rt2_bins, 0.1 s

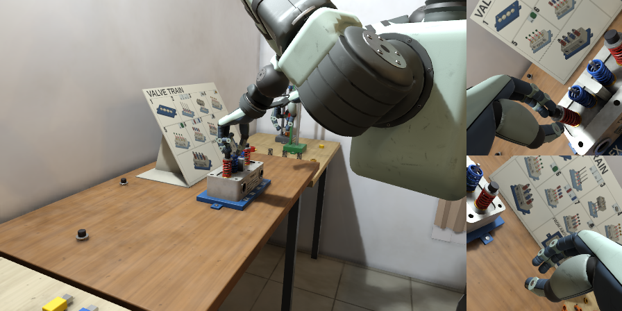R 519 -208 156, 0 0 -100, 87 50 0, 15, tips 12 26 105, 20 53 105, 6 53 105, -9 34 55. L 456 54 136, 3 0 -100, -95 -30 -3, 16, tips 13 -25 104, 20 -53 105, 5 -54 105, -8 -34 55. Base. Camera -137 584 350, 72 -64 -27, -66 -75 3

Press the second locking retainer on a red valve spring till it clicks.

0 128 128 128 128 128 128 207 128 128 128 128 128 128 128 128 128 128 128 128 127 128 127 128 128 128 201 128 128 128 128 128 128 128 128 128 128 128 128 128 128 128
